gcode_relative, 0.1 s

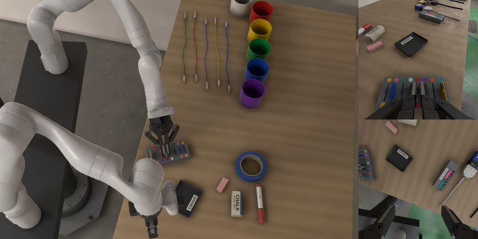R 511 -397 229, 2 3 -100, 19 -98 -3, 85. L 541 -101 62, 19 -65 -73, -96 -28 0, 6. Camera 556 -736 1450, 2 47 -88, 100 2 4

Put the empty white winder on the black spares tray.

T2 G91 G1 X0.0 Y0.0 Z0.0 A0.0 B0.0 C0.0 S0.3
